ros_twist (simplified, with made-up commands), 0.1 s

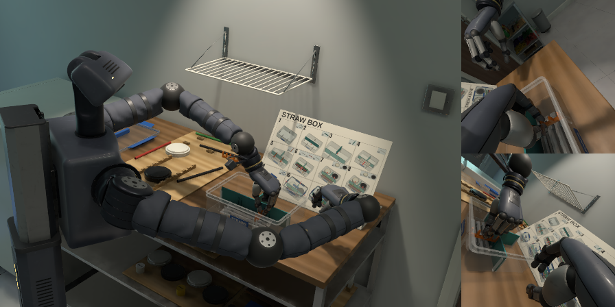R 657 -227 915, 9 49 -87, 14 86 50, 26, tips 15 26 124, 24 67 125, 6 67 125, -10 40 66, -22 39 59. L 548 -91 864, -1 4 -100, -51 86 4, 0, tips 15 -38 124, 17 -54 125, 7 -45 63, -10 -43 56, -22 -42 50. Base. Camera -247 -1222 1705, 46 78 -43, 87 -48 6

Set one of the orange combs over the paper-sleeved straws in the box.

right_twist: {linear: {x: 0.000, y: 0.000, z: 0.000}, angular: {x: 0.00, y: 0.00, z: 0.00}}
right_gripper: {position: 0.026}
right_thumb: {thumb_x: 0.000, thumb_y: 0.000, thumb_z: 0.000}
right_index: {index_x: 0.000, index_y: 0.000, index_z: 0.000}
right_middle: {middle_x: 0.000, middle_y: 0.000, middle_z: 0.000}
right_ring: {ring_x: 0.000, ring_y: 0.000, ring_z: 0.000}
right_little: {little_x: 0.000, little_y: 0.000, little_z: 0.000}
left_twist: {linear: {x: 0.001, y: 0.000, z: -0.026}, angular: {x: 0.00, y: 0.00, z: 0.00}}
left_gripper: {position: 0.000}
left_thumb: {thumb_x: 0.000, thumb_y: 0.000, thumb_z: 0.000}
left_index: {index_x: 0.000, index_y: 0.000, index_z: 0.000}
left_middle: {middle_x: 0.000, middle_y: 0.000, middle_z: 0.000}
left_ring: {ring_x: 0.000, ring_y: 0.000, ring_z: 0.000}
left_little: {little_x: 0.000, little_y: 0.000, little_z: 0.000}
cmd_vel: {linear: {x: 0.000, y: 0.000}, angular: {z: 0.00}}
